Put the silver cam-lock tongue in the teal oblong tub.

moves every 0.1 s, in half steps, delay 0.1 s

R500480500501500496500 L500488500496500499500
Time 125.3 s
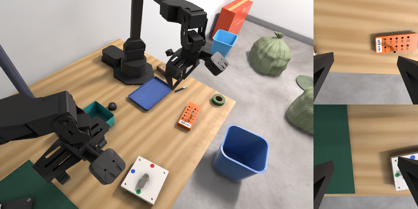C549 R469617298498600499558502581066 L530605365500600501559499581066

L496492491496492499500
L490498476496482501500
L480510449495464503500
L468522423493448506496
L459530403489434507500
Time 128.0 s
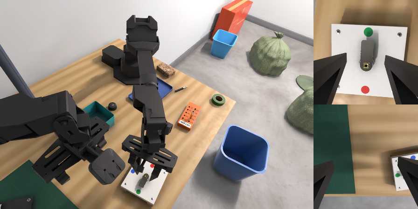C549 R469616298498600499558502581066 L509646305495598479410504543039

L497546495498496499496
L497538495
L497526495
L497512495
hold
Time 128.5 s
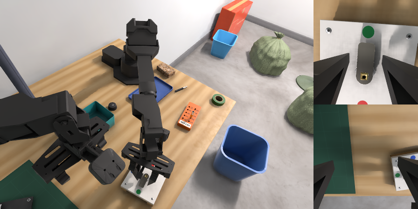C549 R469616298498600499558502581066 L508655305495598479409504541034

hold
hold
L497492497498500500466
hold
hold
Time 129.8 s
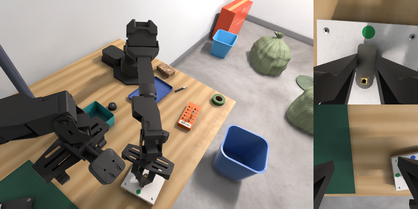C549 R469616298498600499558502581066 L509655305495598480409504541017

L493412504
L481388517496504499500
L465370533495508497500
L443380556497512495500
L424412581501514496500
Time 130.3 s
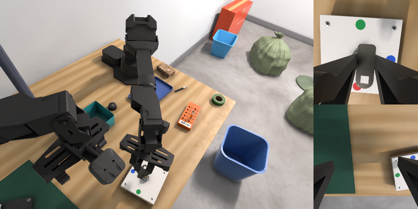C549 R469616298498600499558502581066 L503642312495599484410502544017

L413446596503514495500
L411462603503514495500
L413468602501514496500
L413470602503514495500
L413470602503514495500
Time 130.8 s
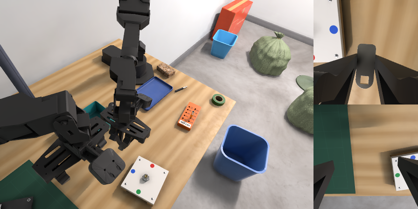C549 R469616298498600499558502581066 L487640331496600492415501552017

L413472604503516497500
L412474607503516497500
L412476607503516497500
L415484604503514497500
L424494596503514497500
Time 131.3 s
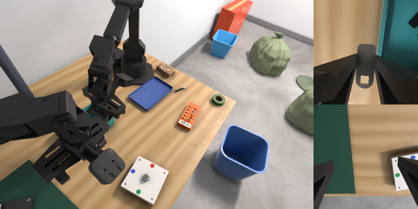C549 R469616298498600499558502581066 L469640353498600499420499561017

L443508573
L464516547498506500500
L483510523
hold
L498488500494500501500
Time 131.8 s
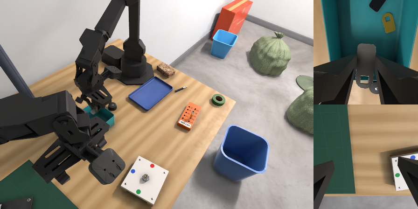C549 R469616298498600499558502581066 L462644363499600502423498564017

L498484499
L498486499
L496502501
L495522503496500501500
L497552503
L497578505
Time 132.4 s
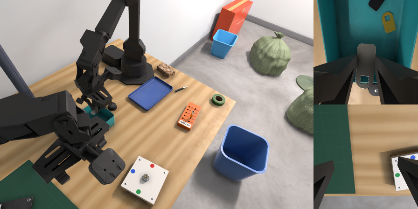C549 R469616298498600499558502581066 L462647364499600501423498564017

L499590504500500500500
L499582502502500500500
L498562500
L496542501
L496522499
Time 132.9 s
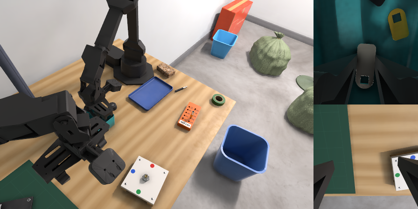C549 R469616298498600499558502581066 L462663365500600503423498564017

hold
hold
hold
L498488500500500500510
L498476500500500500512
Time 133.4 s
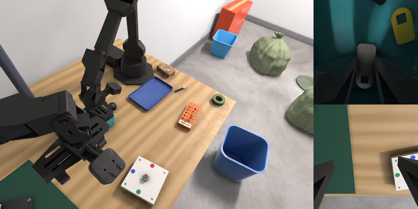C549 R469616298498600499558502581066 L462664365500600502423498564017

L498474499
L497470495496500501500
L493456489
L491436488
L491406488
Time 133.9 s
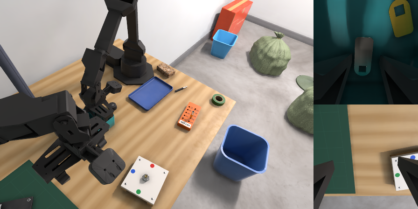C549 R469616298498600499558502581066 L462663366501600506423497564029

L491380490492502502508
L492362492
L492358494492500502516
L493376496
L495400495
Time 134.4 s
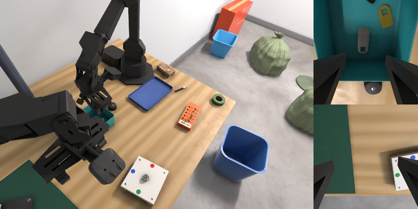C549 R469616298498600499558502581066 L461643366501600505423497564045

L497430495
hold
L496468493
hold
hold
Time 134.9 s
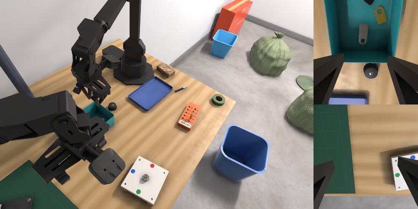C549 R469616298498600499558502581066 L461635366501600505423497564045

hold
hold
hold
hold
hold
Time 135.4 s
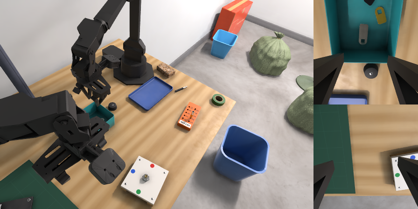C549 R469616298498600499558502581066 L461635366501600505423497564045

hold
hold
hold
hold
hold
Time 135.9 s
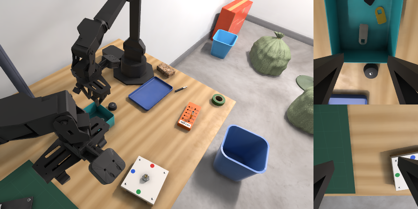C549 R469616298498600499558502581066 L461635366501600505423497564045

done
